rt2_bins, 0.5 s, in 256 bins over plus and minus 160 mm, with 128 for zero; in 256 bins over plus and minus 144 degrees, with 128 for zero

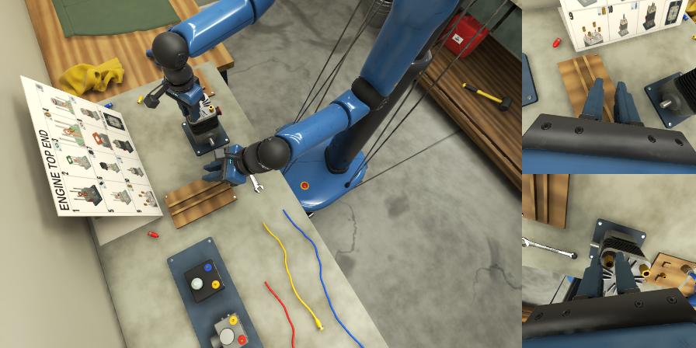R 555 185 174, 0 1 -100, 78 -63 -1, 22. L 512 354 128, 76 -10 -64, -14 -99 0, 20. Base. Camera 418 678 853, -6 -39 -92, -100 8 3

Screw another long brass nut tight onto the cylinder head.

0 128 128 128 128 128 161 203 128 128 128 128 128 128 200 128 128 128
